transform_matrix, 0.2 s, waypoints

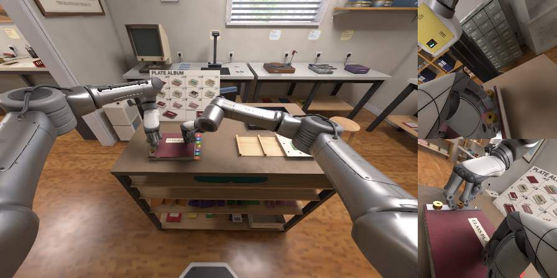R 636 111 43, 1 18 -98, 77 63 12, 0, tips 22 48 87, 18 53 135, 7 47 80, -11 44 72. L 637 263 54, 0 -2 -100, 97 25 0, 26, tips 15 -30 134, 25 -72 135, 7 -72 135, -11 -44 71. Base. Head 0 42. Camera 138 1 516, 74 0 -67, 0 -100 0
right matrix: -0.642 0.767 0.005 0.636 0.755 0.630 0.183 0.111 0.137 0.121 -0.983 0.043; gripper: 0.000; thumb: 0.022 0.048 0.087; index: 0.018 0.053 0.135; middle: 0.007 0.047 0.080; ring: -0.011 0.044 0.072
left matrix: -0.255 0.967 0.005 0.637 0.967 0.255 -0.021 0.263 -0.022 -0.001 -1.000 0.054; gripper: 0.026; thumb: 0.015 -0.030 0.134; index: 0.025 -0.072 0.135; middle: 0.007 -0.072 0.135; ring: -0.011 -0.044 0.071
base: 0.000 0.000 0.000
head: 0.001 0.732

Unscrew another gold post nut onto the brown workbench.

right matrix: -0.640 0.768 -0.001 0.637 0.756 0.630 0.176 0.110 0.136 0.112 -0.984 0.035; index: 0.014 0.060 0.137; middle: 0.006 0.047 0.080; ring: -0.011 0.043 0.072
left matrix: 0.245 0.970 -0.002 0.639 0.970 -0.245 -0.001 0.264 -0.001 -0.001 -1.000 0.051; gripper: 0.020; thumb: 0.016 -0.032 0.134; index: 0.025 -0.068 0.135; middle: 0.007 -0.069 0.135
head: 0.003 0.733
